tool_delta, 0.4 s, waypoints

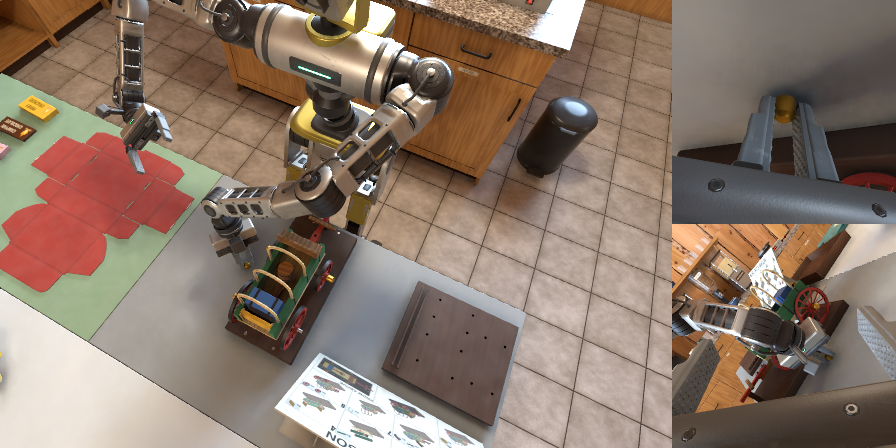R -438 737 592, 49 1 -87, -71 59 -39, 110. L -225 953 390, 19 91 -37, 89 0 46, 16. Base. Camera 953, 2 88 48, 100 -2 0

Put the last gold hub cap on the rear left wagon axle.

R500500500 L428502359505522492492
